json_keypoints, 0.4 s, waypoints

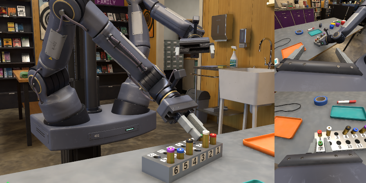R 549 40 873, 80 11 -59, 14 -99 1, 24. L 341 231 1072, 65 -66 -37, -73 -69 -5, 110. Camera 1023 -489 1094, -81 56 -15, 57 82 -1
{"right": {"points": [453.3, 27.0, 944.5, 546.0, 61.9, 873.2, 552.1, 18.4, 873.4]}, "left": {"points": [263.1, 310.5, 1115.8, 294.3, 186.2, 1068.8, 388.6, 275.5, 1075.2]}}

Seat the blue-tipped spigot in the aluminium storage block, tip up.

{"right": {"points": [455.7, 27.4, 953.3, 548.4, 61.5, 881.8, 554.3, 20.2, 882.0]}, "left": {"points": [263.0, 310.5, 1116.0, 294.3, 186.3, 1068.9, 388.6, 275.5, 1075.5]}}
